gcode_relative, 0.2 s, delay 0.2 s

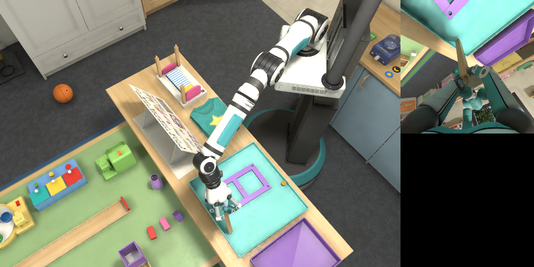R 292 756 180, -39 42 -82, -52 63 57, 39, tips 0 28 100, 14 -2 148, 16 22 108, -16 22 108, -14 -4 148. Base. Camera 279 1146 1518, 11 -47 -87, -98 -18 -3

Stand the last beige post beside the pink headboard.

G91 G1 X0.2 Y-0.5 Z0.5 A0.0 B0.0 C0.0 S38.6
